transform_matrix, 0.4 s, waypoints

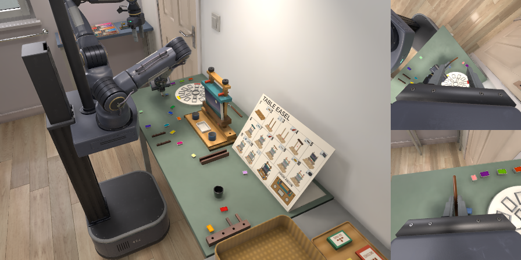R 385 225 44, 12 68 -73, 99 -10 7, 8. L 333 335 330, 1 0 -100, 71 70 0, 54. Base. Camera -22 -1257 911, 31 73 -62, 91 -41 -4
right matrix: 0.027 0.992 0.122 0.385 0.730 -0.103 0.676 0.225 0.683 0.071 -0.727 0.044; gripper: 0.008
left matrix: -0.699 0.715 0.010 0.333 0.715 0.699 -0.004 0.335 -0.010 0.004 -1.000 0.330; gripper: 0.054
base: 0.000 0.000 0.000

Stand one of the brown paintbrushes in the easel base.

right matrix: -0.145 0.897 0.419 0.431 0.895 -0.062 0.442 0.173 0.422 0.439 -0.793 0.078; gripper: 0.000
left matrix: -0.699 0.715 0.011 0.333 0.715 0.699 -0.005 0.335 -0.011 0.004 -1.000 0.331
